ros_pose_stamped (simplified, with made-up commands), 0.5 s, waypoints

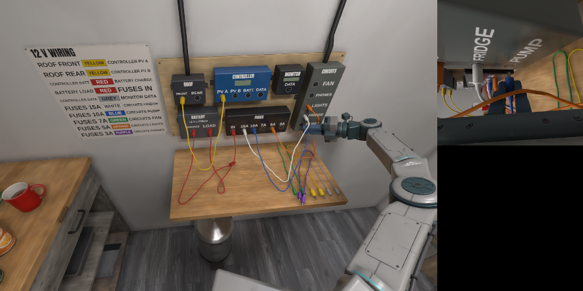R 767 -30 1031, 23 91 -34, 14 -38 -91, 13. Base. Head 15 43. Camera 4 170 1576, 71 18 -68, 25 -97 0
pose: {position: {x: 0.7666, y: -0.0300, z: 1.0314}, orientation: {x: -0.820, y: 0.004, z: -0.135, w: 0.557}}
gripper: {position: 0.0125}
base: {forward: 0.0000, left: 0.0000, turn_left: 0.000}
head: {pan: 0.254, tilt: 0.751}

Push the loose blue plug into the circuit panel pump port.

pose: {position: {x: 0.7805, y: -0.0249, z: 1.0306}, orientation: {x: -0.820, y: 0.004, z: -0.135, w: 0.556}}
gripper: {position: 0.0000}
